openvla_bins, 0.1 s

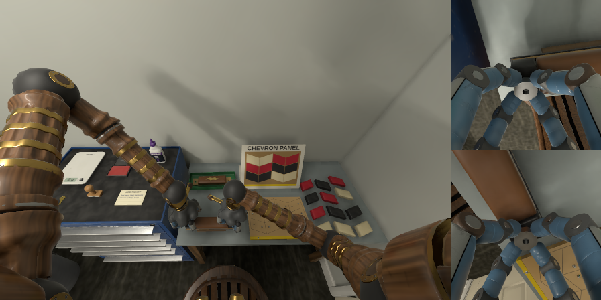R 33 339 773, 0 68 73, 94 -25 23, 24, tips 0 -22 177, 22 0 178, 0 22 177, -22 0 177. L -177 341 771, 1 68 73, 79 -45 41, 23, tips 0 21 178, 21 0 179, 0 -21 178, -21 0 179. Base. Camera 885, 0 -68 -73

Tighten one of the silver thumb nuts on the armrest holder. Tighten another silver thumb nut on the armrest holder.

128 128 128 128 127 127 12 128 124 130 133 128 131 128 132 130 123 128 131 128 128 128 128 127 127 11 128 131 130 134 128 131 129 123 130 122 128 131 128 128 128
